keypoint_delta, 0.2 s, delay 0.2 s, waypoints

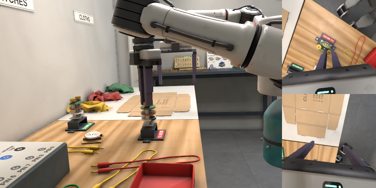R 144 142 1127, 0 100 0, 98 0 -18, 128. L 8 171 857, 0 100 0, 47 0 -88, 18. Base. Camera 294, -1 17 99, 100 6 0

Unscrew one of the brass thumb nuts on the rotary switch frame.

R500500500500500499500501500 L500500500499500523501500478 B500500500
